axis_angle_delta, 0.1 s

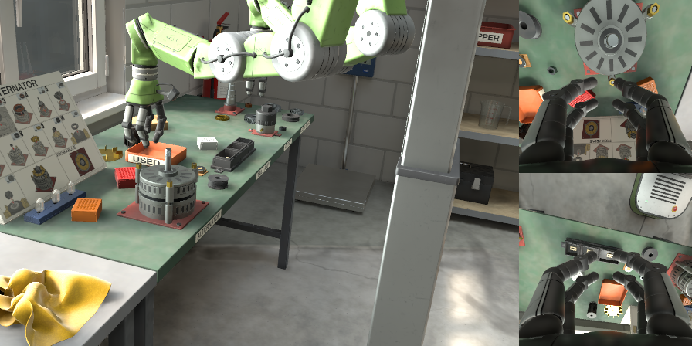R 398 -413 241, 0 0 -100, -24 97 0, 23, tips 18 -19 146, 18 20 147, -18 19 146, -18 -19 147. L 551 -21 173, 0 -1 -100, 9 100 0, 23, tips 18 19 147, 18 -20 146, -18 -19 146, -18 19 146. Base. Camera -107 1170 614, 27 -90 -36, -95 -31 8

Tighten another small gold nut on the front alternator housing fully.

right position: 0.0 0.0 0.0; gripper: 2.3; thumb: 0.0 0.0 0.0; index: 0.0 0.0 0.0; middle: 0.0 -0.1 0.0; ring: 0.0 0.0 0.0
left position: -3.3 -1.5 1.9; rotation: 0.00 0.03 1.00 17.0; gripper: 2.3; index: 0.0 0.0 0.0; middle: 0.0 0.0 0.0; ring: 0.0 0.0 0.0
base: 0.0 0.0 0.0
